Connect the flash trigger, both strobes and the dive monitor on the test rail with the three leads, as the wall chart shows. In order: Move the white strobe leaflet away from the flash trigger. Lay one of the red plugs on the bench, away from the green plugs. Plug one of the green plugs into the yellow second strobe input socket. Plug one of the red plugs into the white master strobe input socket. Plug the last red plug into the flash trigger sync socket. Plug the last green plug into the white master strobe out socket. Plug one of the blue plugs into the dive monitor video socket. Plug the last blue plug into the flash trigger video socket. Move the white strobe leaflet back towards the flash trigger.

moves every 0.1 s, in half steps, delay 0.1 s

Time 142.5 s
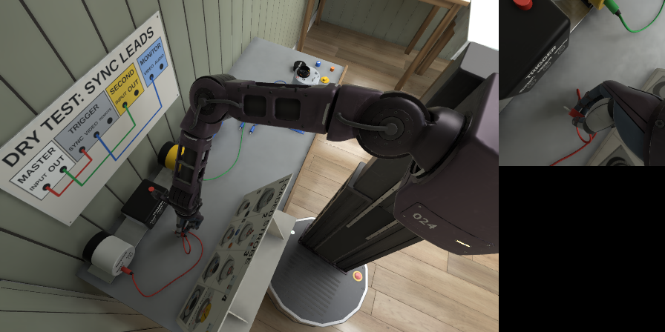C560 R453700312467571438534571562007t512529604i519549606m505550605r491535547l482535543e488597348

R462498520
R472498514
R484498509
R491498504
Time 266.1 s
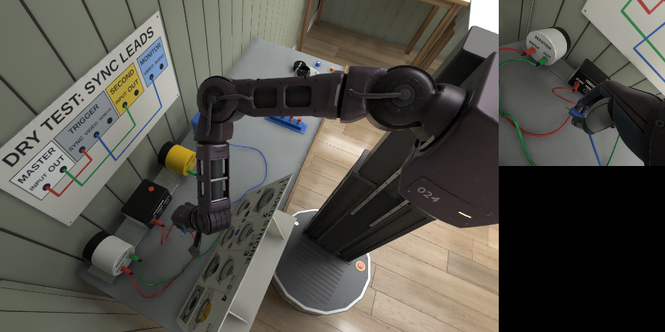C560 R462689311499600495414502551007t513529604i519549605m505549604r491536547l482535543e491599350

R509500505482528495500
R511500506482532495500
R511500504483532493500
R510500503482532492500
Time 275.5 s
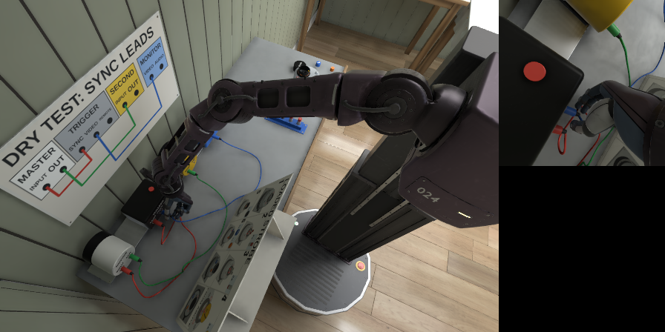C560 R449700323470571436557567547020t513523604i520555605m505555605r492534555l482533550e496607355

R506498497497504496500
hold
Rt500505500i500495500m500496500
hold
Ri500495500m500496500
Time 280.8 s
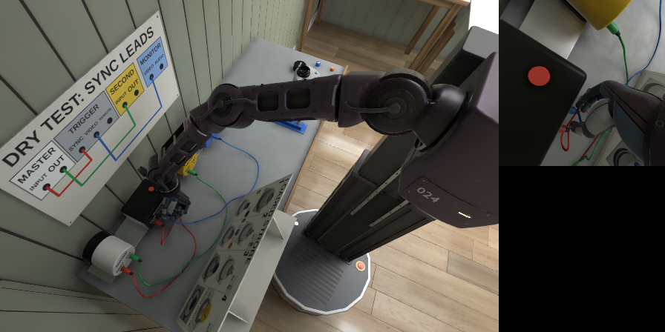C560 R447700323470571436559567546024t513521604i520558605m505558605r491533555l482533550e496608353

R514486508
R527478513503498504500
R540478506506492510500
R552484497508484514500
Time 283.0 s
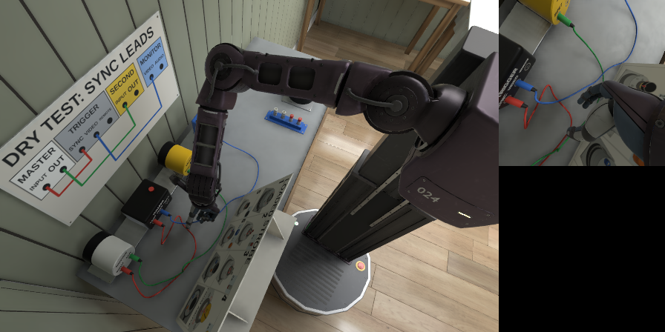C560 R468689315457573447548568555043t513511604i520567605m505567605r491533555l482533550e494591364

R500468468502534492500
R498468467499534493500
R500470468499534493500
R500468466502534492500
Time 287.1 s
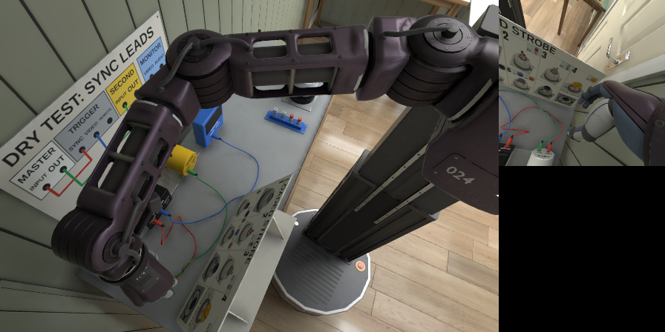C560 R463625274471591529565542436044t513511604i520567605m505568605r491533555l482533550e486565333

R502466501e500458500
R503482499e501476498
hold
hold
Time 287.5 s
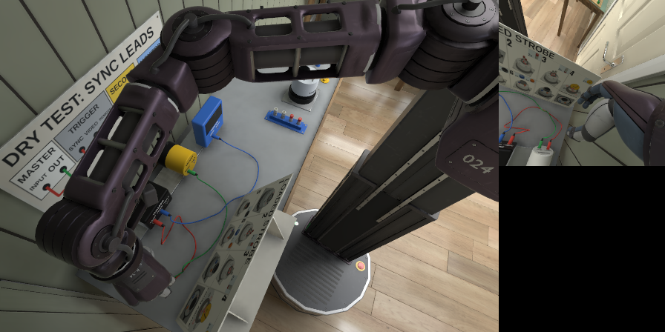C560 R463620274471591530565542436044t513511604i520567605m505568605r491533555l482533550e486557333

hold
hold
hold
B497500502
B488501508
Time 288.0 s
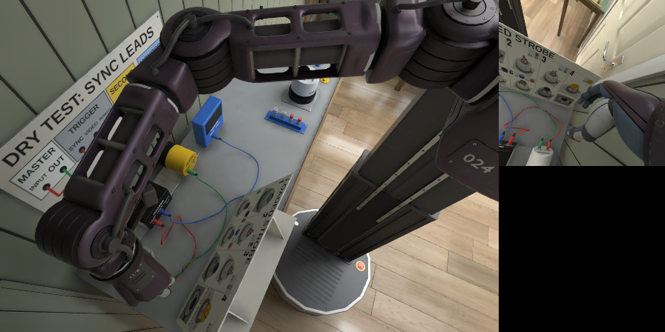C560 R463620274471591529565542436044t513511604i520567605m505568605r491533555l482533550e486558333

B476502517
B464503526
B454504532
B446504537
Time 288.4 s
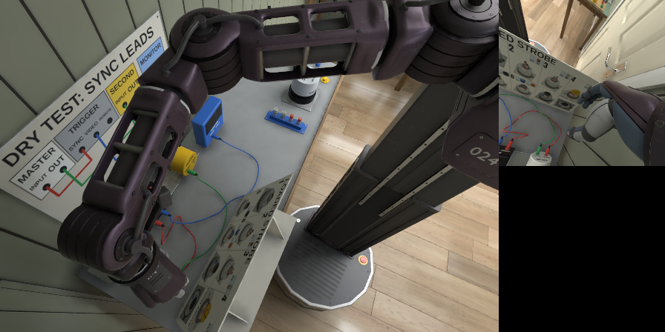C560 R470620274470591528568542439044t513511604i520567605m505568605r491533555l482533550e491557335

B441504541
B438504543
B438504543
B440504542
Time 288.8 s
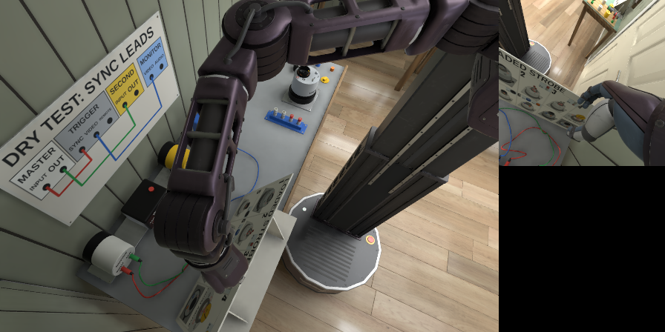C560 R494620279466591524575542448044t513511604i520567605m505568605r491533555l482533550e506557341

B443504540
B450504535
B459503528
B469502522
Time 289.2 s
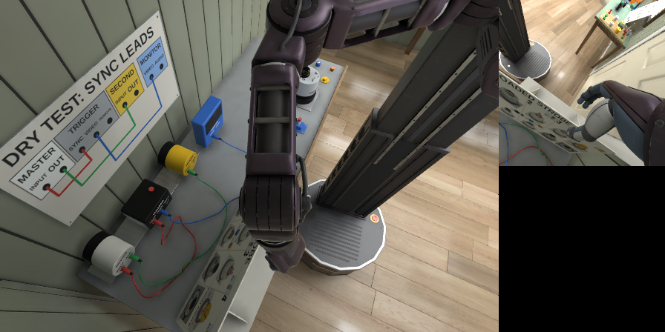C560 R515619286463591520580542457044t513511604i520567605m505568605r491533555l482533550e520558348

B481502514
B492501505
hold
hold
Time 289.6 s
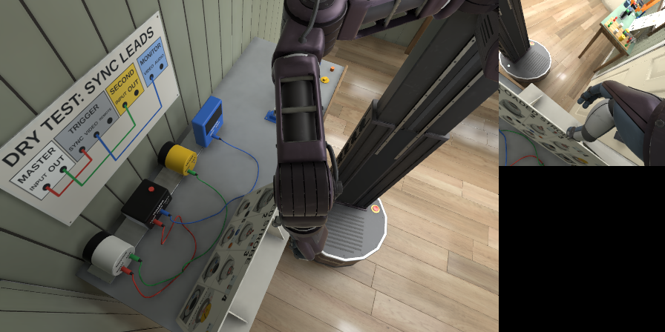C560 R523619290462591518582542461044t513511604i520567605m505568605r491533555l482533550e525558352

hold
hold
hold
hold
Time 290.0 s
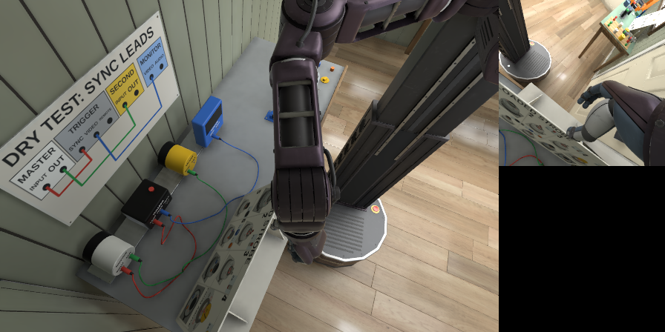C560 R522620288463591518582542461044t513511604i520567605m505568605r491533555l482533550e525558352

hold
R502500501
hold
hold
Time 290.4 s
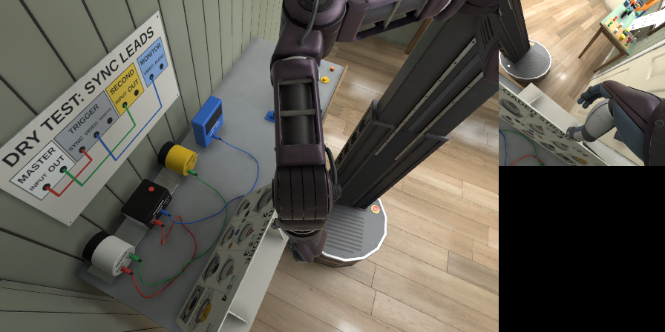C560 R523620289463591518582542461044t513511604i520567605m505568605r491533555l482533550e525558352

R495522502e502502492
R488540500e504504489
R493530501
R499510502
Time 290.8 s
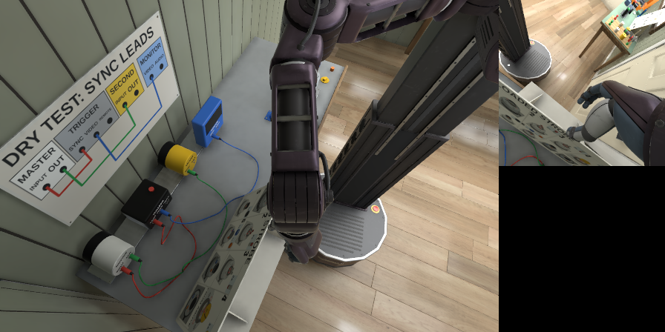C560 R521624289463591518582542461044t513511604i520567605m505568605r491533555l482533550e525558350

hold
hold
hold
hold
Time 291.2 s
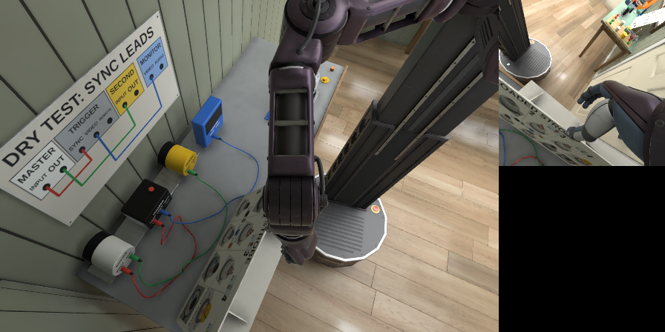C560 R521626289463591518582542461044t513511604i520567605m505568605r491533555l482533550e525558350

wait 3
R504498502
hold
hold
R493514496t500501500m500499500
R481532489t501514499i500494500m500494499r500500499
R470548484t500503500i500497500m500497500r500501500
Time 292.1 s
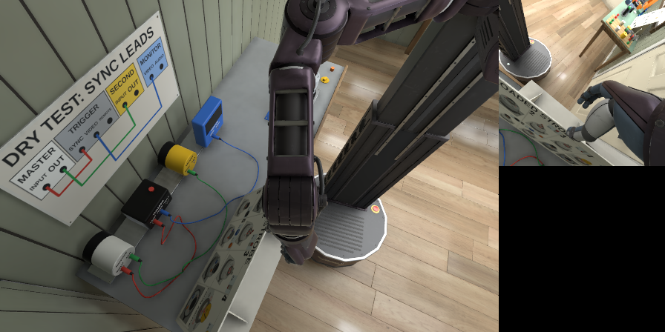C560 R519628288463591518582542461043t513512604i520567605m505567605r491533555l482533550e527560348

R464556482t501518497i499491499m500491498r500500499l500500499
R466556491t499496500i500501500m500501500r500500501l500500501
R475552500i500501500
R480548507m500504501l500500501
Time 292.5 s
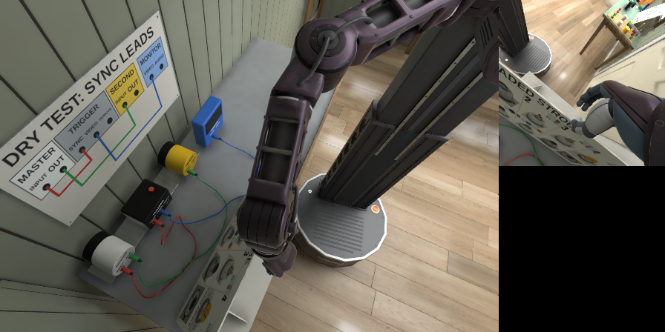C560 R512639285463591518582541461024t513524603i519561605m505560604r492534555l482533549e531566342

R484542509
R492526507
hold
hold
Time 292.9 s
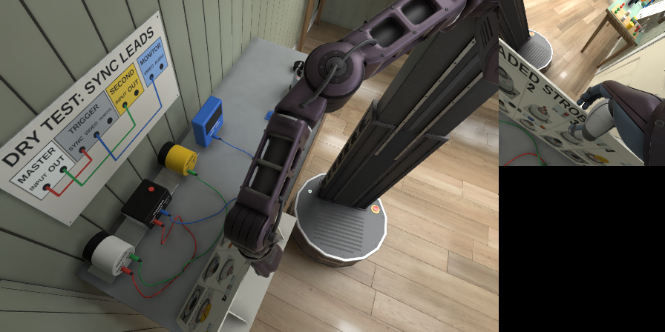C560 R508648287463591518582541461036t512515604i520564605m505564605r492534556l482533550e535572337

hold
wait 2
Rt501505500i500496500m500495500
hold
Ri500496500m500495500
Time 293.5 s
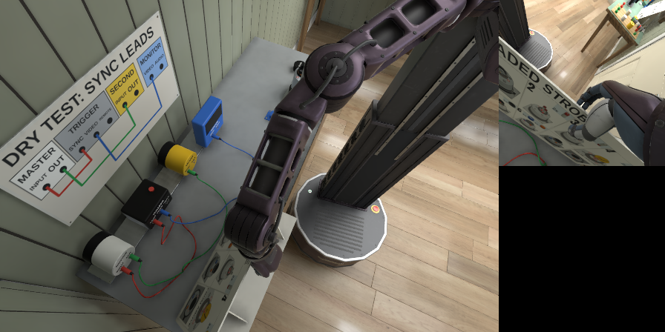C560 R508648287463591518582542461035t512516604i520563605m505563605r492534556l482533550e535572338

Rt500503500i500496500m500495500
Rt500503500i500496500m500495500
Ri500496500m500495500
Rt500503500i500496500m500495500
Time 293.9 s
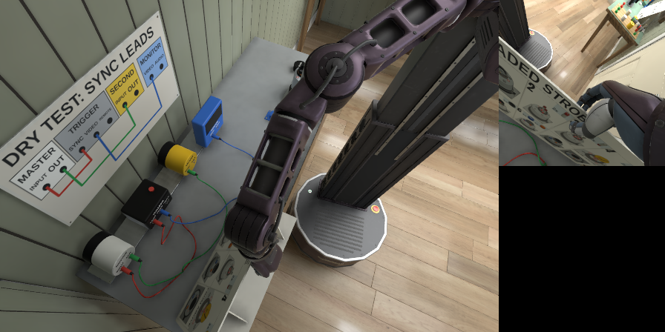C560 R508647287463591518582542461024t513521604i520557605m505557605r492534556l482533550e535572338

Rt500503500i500496500m500495500
Rt500503500i500496500m500495500
Rt500503500i500496500m500495500
Rt500503500i500495500m500495500
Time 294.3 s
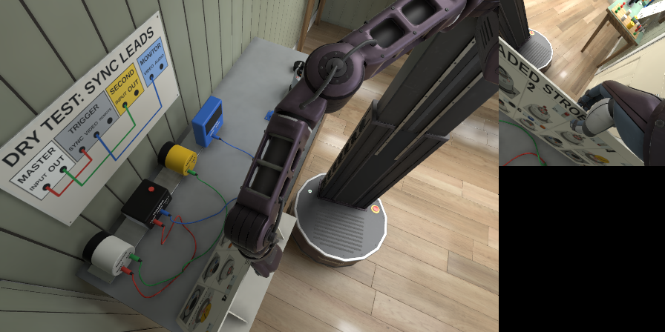C560 R508647287463591518582542461015t513524604i520553605m505551605r492534556l482533550e535572338

Rt500503500i500495500m500495500
Rt500504500i500495500m500495500
Ri500495500m500496500
Rt499504500i500495500
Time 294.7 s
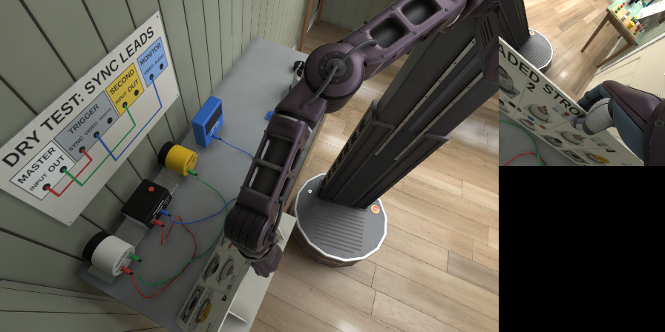C560 R508648287463591518582542461006t513527604i520547605m505545606r492534556l482533550e535572338

Rt499504501i500496500
Rt499500500i500499500m500498499
Rt502517493i498491496m499490494r500500498l500500499
Rt505533481i495483491m498482489l501500498
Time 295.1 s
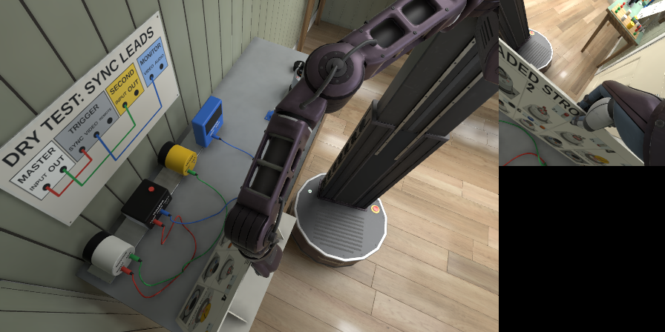C560 R508647287463591518582542461001t512529605i520543606m506543606r492534556l482533550e535572338

Rt508542469i494480486m496479484r500500497
Ri494481487m496480485l501500498
Rt508542470i493478487m496478484r500500498l501500498
Rt508541471r500500498
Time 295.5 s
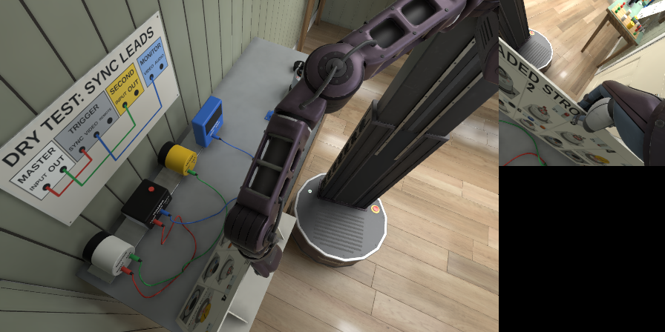C560 R508648287463591518582542461000t513532603i519541605m505541605r492534553l482533548e535572338

Rr500500498l500500498
hold
Rt508541470r500500498l500500498
hold
Rr500500498l500501498
hold
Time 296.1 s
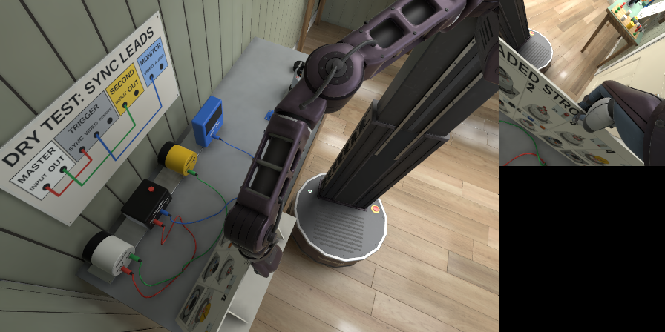C560 R508648287463591518582541461000t513532604i520541605m506541605r492533549l482533545e535572338

hold
Rr500501499l500501499
hold
R504496502
hold
Rr500501499
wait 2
R506478501502500505500
R509458500504500514500r499501500
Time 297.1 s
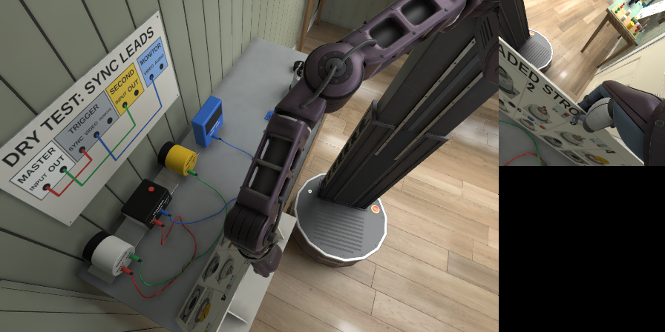C560 R508648287463591518582541461000t513532604i520541605m506541605r492535547l482535543e535572338

R520440502507500520500
R530432507511498522500
R532446529509496516500
R525470546506492510500
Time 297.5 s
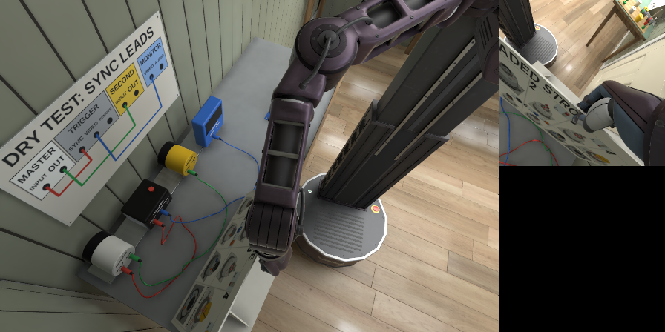C560 R511636287452585522577553464000t513532604i520541605m506541605r491536547l482535543e529563343

R517488544503480504500
R510496528500468500500
R508498518500464500500
R507496516502462501500
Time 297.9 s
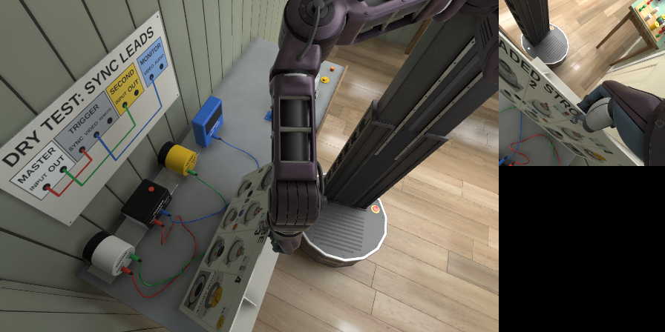C560 R514633295445582516579557476000t513532604i520541605m506541605r491536547l482535543e525559352

R506496517502462501500
R504498518500462500500
R503498520499462502500
R501496519499462502500
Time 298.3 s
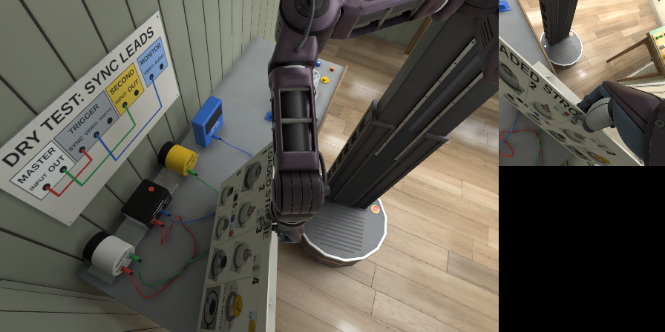C560 R515633298443582500582557499000t513531604i520541605m506540605r491536547l482535543e524559356

R501496519502462501500
R501498519502462501500
R500498516499462502500
R498498517499462502500
